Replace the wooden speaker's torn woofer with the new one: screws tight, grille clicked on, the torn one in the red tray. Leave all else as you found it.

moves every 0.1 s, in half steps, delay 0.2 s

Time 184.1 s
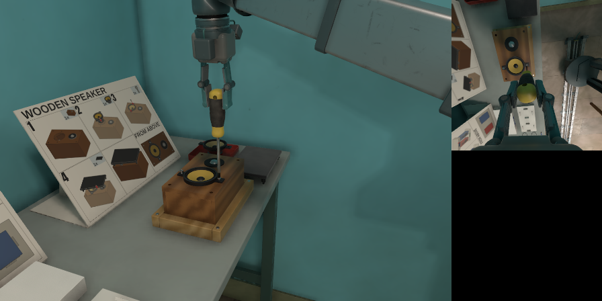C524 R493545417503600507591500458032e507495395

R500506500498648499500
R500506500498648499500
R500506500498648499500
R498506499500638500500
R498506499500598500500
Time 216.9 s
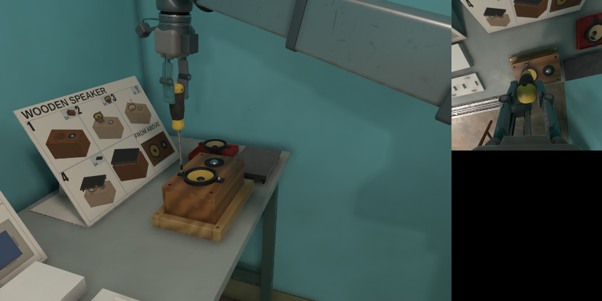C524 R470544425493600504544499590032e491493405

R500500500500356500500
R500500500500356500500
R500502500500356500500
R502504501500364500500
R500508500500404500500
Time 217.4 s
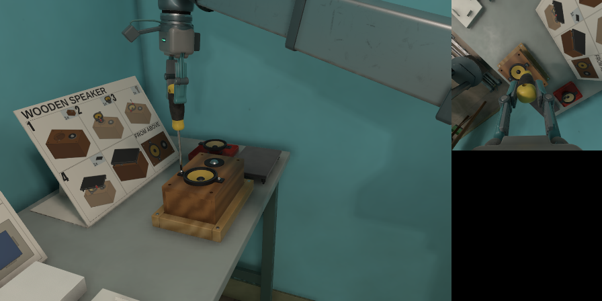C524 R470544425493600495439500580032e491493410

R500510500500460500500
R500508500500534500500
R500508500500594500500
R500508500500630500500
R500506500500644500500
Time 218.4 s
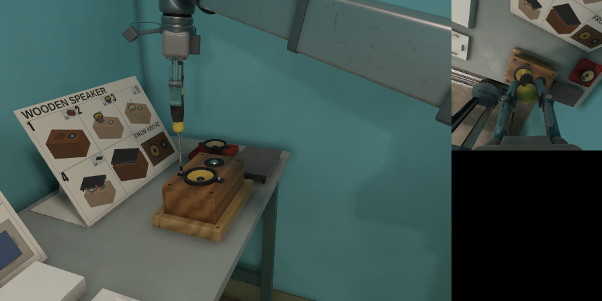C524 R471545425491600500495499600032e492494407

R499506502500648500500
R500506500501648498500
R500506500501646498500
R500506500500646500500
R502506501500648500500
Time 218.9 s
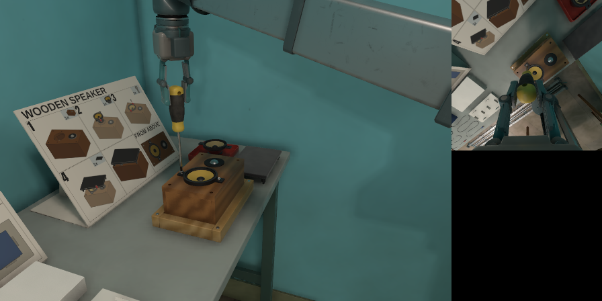C524 R470545425497600508592500538032e490494404

R502506501498648499500
R500506500498648499500
R500506500498648499500
R500506500498648499500
R500506500498648499500
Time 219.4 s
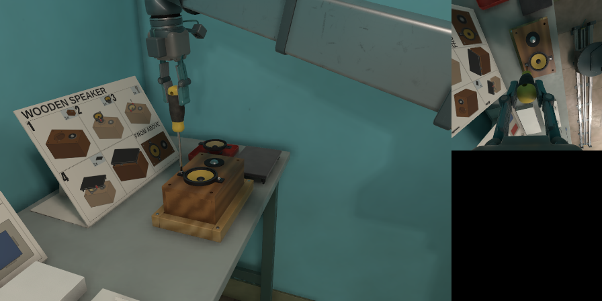C524 R470545425505600506575500434032e485494405

R500506500498648499500
R500506500500648500500
R500506500500640500500
R500506500500598500500
hold
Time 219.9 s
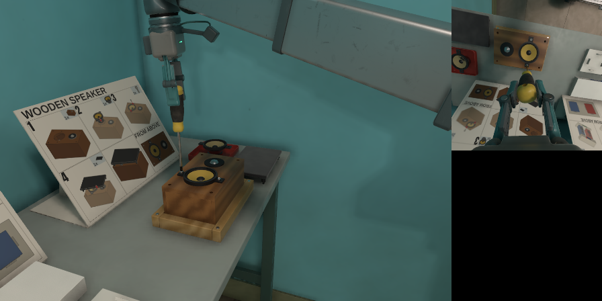C524 R470545425508600499484500401032e483494409

R500506500500516500500
hold
hold
R498498499500498500500
R498494499500486500500
R498492499500444500500
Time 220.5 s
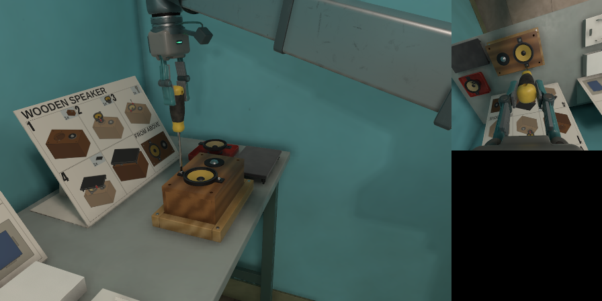C524 R471545425506600495445500417032e484494411

R500494500500400500500
R500496500500370500500
R500498500500360500500
R500498500500356500500
R501500498500356500500
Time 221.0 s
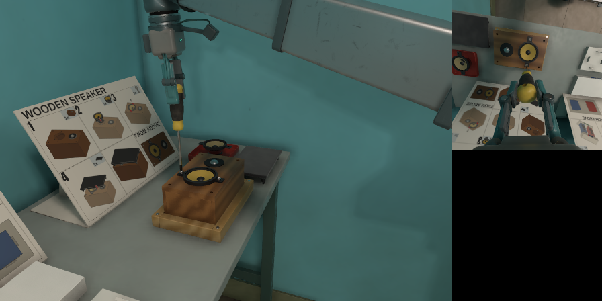C524 R470544425508600498481500402032e483493409

R501500498500356500500
R500500500500356500500
R502500501500356500500
R500500500500356500500
R500500500500356500500
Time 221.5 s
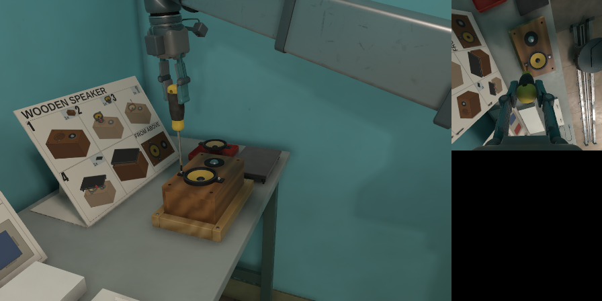C524 R470544425504600506585500448032e485493405

R500498500500356500500
R502498501500356500500
R500498500500356500500
R500500500502356501500
R500500500502356501500
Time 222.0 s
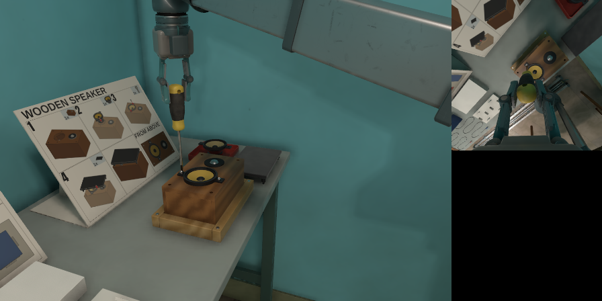C524 R471544425496600507585500553032e490493404

R500500500500356500500
R500500500500356500500
R500500500500356500500
R500500500500356500500
R500500500500356500500
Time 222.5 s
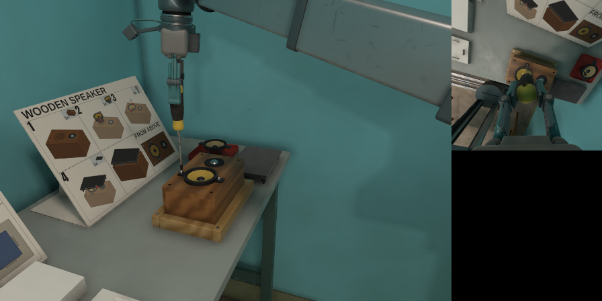C524 R470544425492600500490499600032e492493408

R500504500500364500500
R500508500500404500500
R502510501500460500500
R500508500500534500500
R500508500500594500500
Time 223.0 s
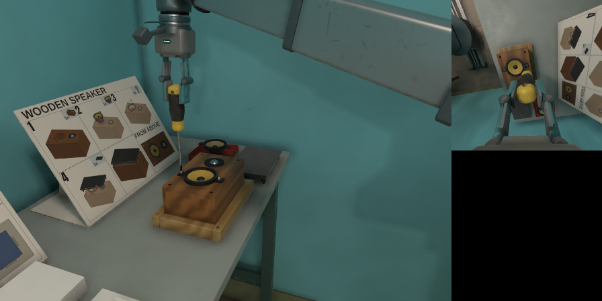C524 R470545425496600493410500544032e489493412

R500508500500630500500
R500506500500644500500
R500506500500646500500
R500506500500648500500
R500506500500648500500
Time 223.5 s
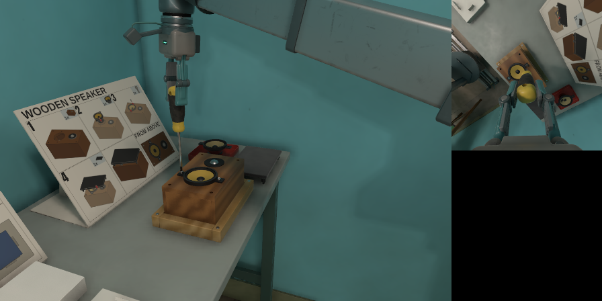C524 R471545425492600497452499588032e492494410

R499506502500648500500
R499506502498648499500
R499506502498648499500
R500506500501648498500
R500506500501648498500
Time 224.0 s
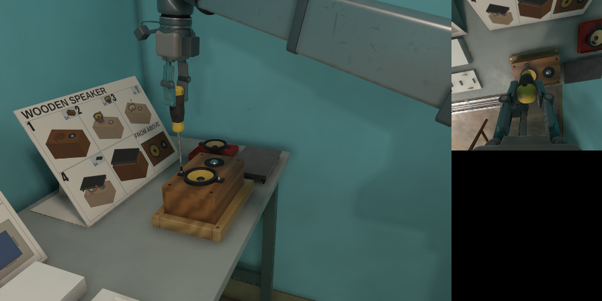C524 R470545425493600505558500582032e491494405

R500506500501648498500
R502506501498648499500
R502506501498648499500
R500506500498648499500
R500506500499646498500
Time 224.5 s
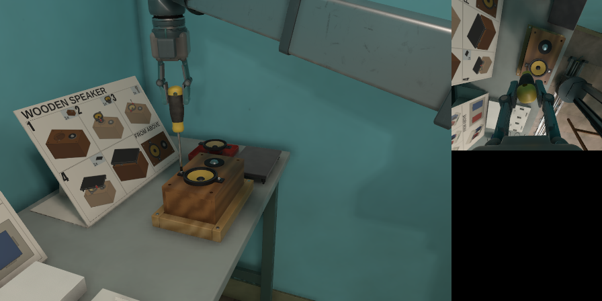C524 R470545425501600508599500483032e487494404

R500506500498646499500
R500506500500648500500
R501506498500648500500
R500506500500648500500
R500506500498640499500
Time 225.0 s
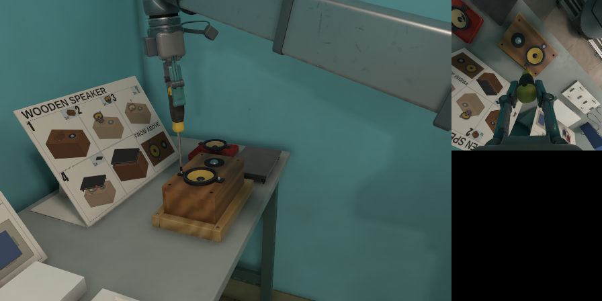C524 R470545425507600502528500404032e483494407

R499506502498598499500
R500506500500550500500
hold
hold
hold
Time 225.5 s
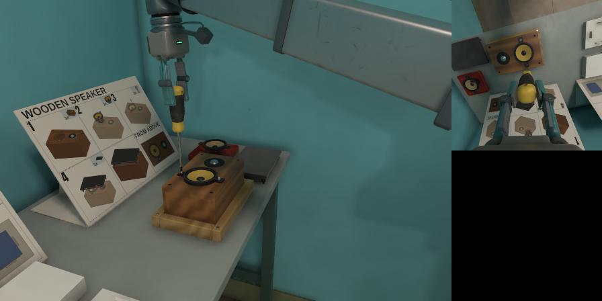C524 R470545425506600495446499416032e484494411

R498498499498498499500
R498494499498486499500
R500492500500444500500
R501492498500400500500
R500496500500370500500
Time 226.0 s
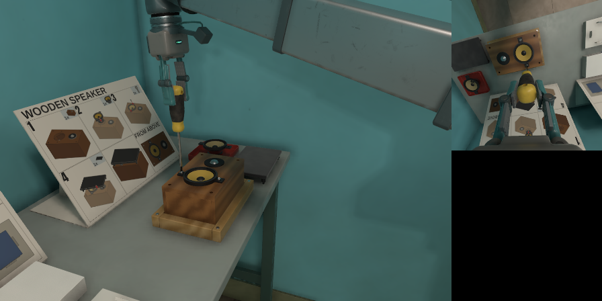C524 R470545425507600495449499414032e484494411

R500500500500360500500
R500500500500358500500
R500500500500356500500
R500500500500356500500
R500500500500356500500
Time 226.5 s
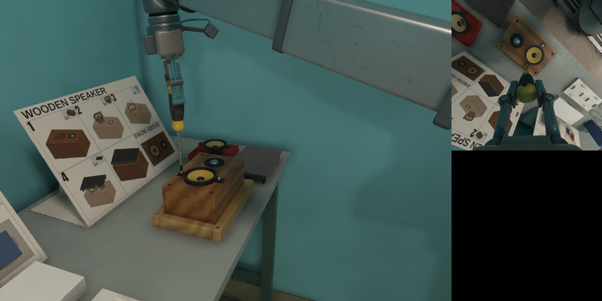C524 R470544425508600502534500406032e483493407

R500498500500356500500
R500498500500356500500
R500500500500356500500
R502500501500356500500
R502500501500356500500
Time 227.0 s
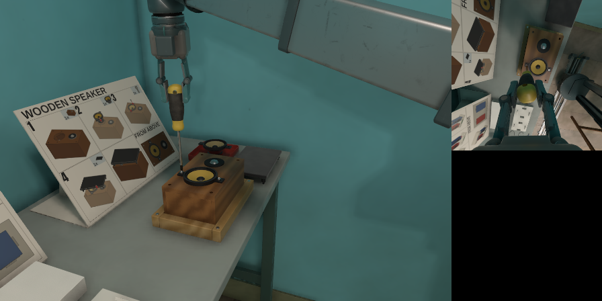C524 R470544425501600508599500489032e487493404

R500498500500356500500
R500498500500356500500
R500500500500356500500
R500500500500356500500
R500500500500354500500
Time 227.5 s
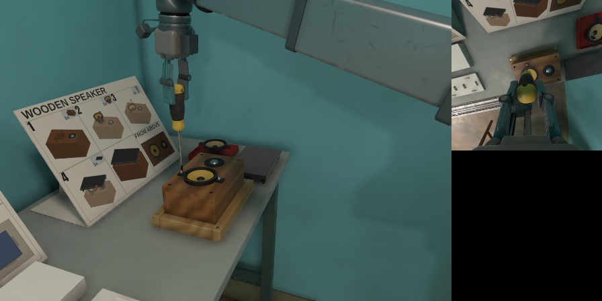C524 R470544425493600504545500590032e491493405

R500500500500354500500
R500500500500356500500
R500502500500356500500
R500504500500364500500
R500508500500404500500
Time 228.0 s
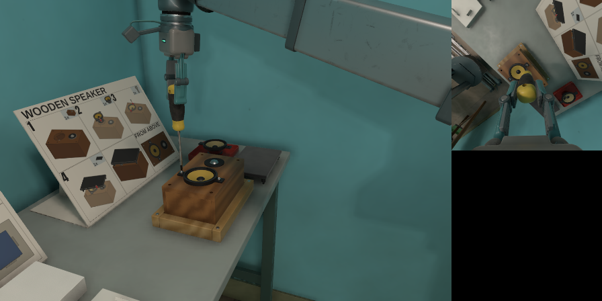C524 R470544425493600496448500586032e491493410

R500510500500460500500
R502508501500536500500
R500508500500594500500
R500508500500630500500
R500506500500644500500
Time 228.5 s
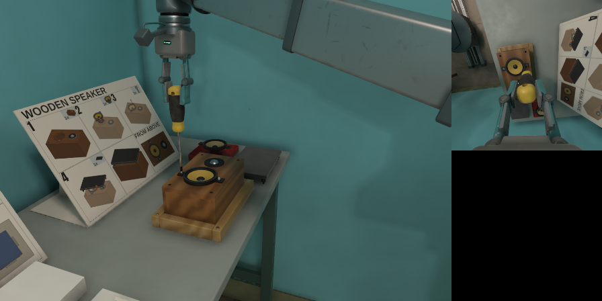C524 R471545425495600493415500552032e489494412

R500506500500648500500
R500506500500648500500
R500506500501648498500
R500506500501648498500
R499506502500648500500
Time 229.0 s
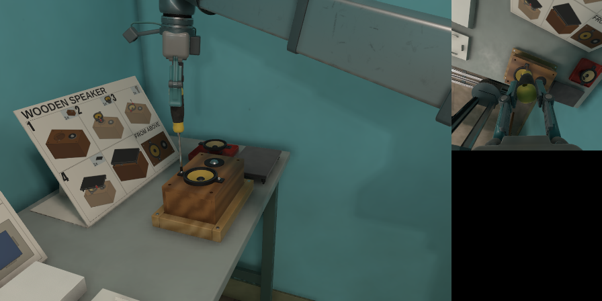C524 R471545425491600501506500600032e492494408

R499506502500648500500
R499506502500646500500
R500506500501646498500
R500506500501648498500
R500506500500648500500
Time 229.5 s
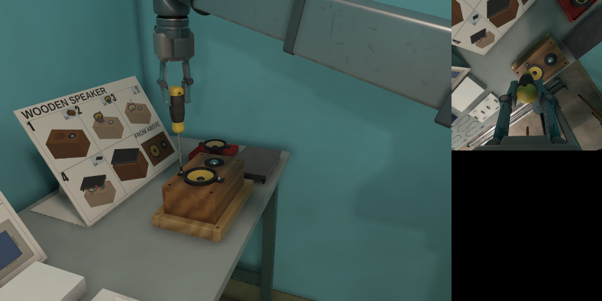C524 R470545425497600508592500539032e490494404

R502506501500648500500
R502506501498648499500
R500506500498648499500
R500506500498648499500
R500506500498648499500
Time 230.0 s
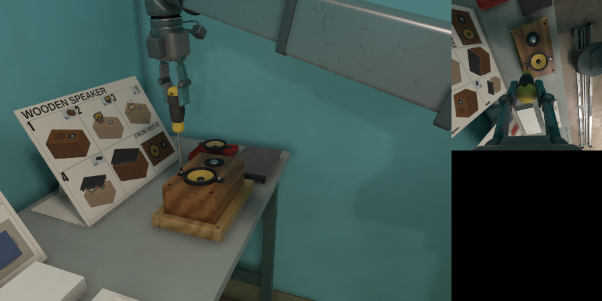C524 R470545425505600506575500434032e485494405

R500506500498648499500
R500506500498648499500
R500506500500638500500
R500506500500598500500
hold
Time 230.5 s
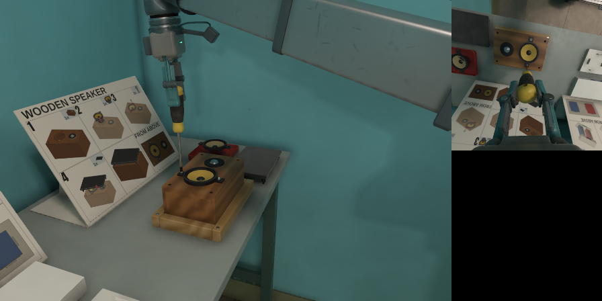C524 R470545425507600497473500404032e483494409

hold
hold
hold
R498498499500498500500
R498494499500486500500
R498492499500446500500
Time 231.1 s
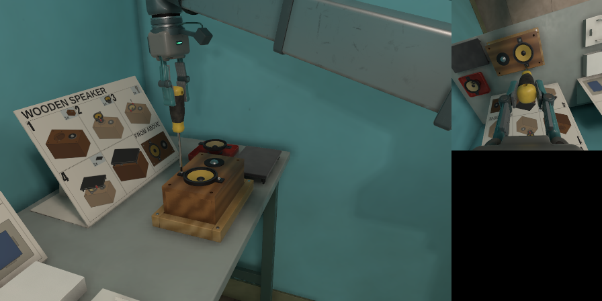C524 R471545425506600495445500417032e484494411

R501494498500400500500
R501496498500370500500
R500500500500360500500
R500500500500356500500
R502500501500356500500
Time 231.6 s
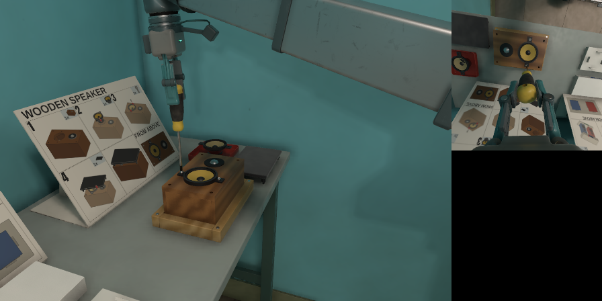C524 R470544425508600499491499400032e483493409

R500498500500356500500
R500498500500356500500
R500498500500356500500
R500500500500356500500
R500500500500356500500
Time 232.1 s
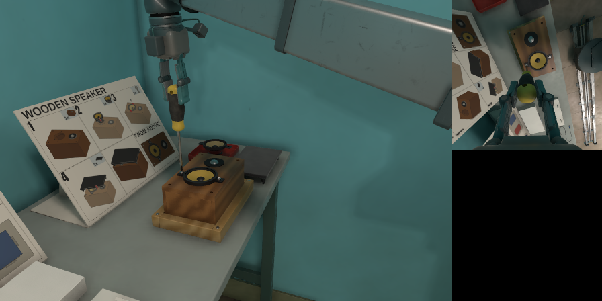C524 R470544425504600506585500448032e485493405

R500500500500356500500
R502500501500356500500
R502500501500356500500
R500500500500356500500
R498498499500356500500
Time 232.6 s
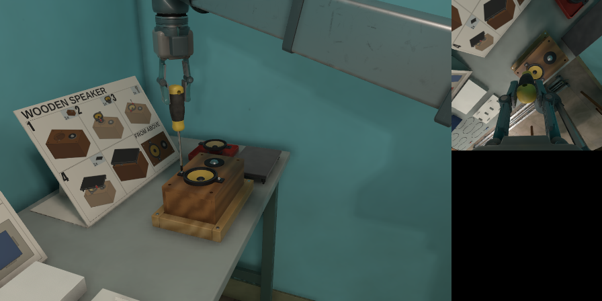C524 R470544425496600507585500553032e490493404

R500498500500356500500
R500500500500356500500
R502500501500356500500
R500500500500356500500
R500502500500356500500
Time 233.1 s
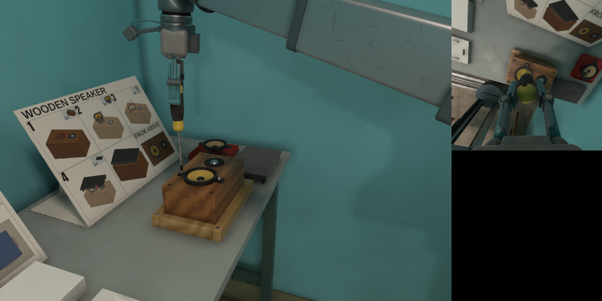C524 R470544425492600500491500600032e492493408

R500504500500364500500
R500508500500404500500
R500510500500458500500
R500508500500534500500
R500508500500594500500
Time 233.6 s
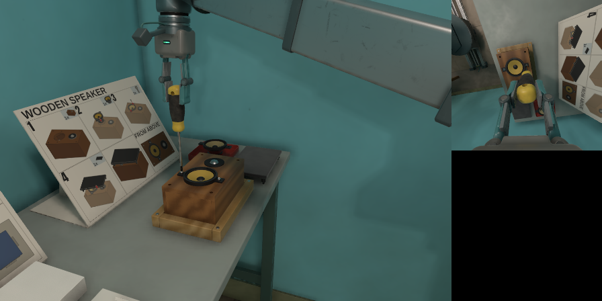C524 R470545425496600493410500544032e489494412

R500508500500632500500
R500506500500644500500
R500506500500646500500
R500506500500646500500
R500506500500648500500
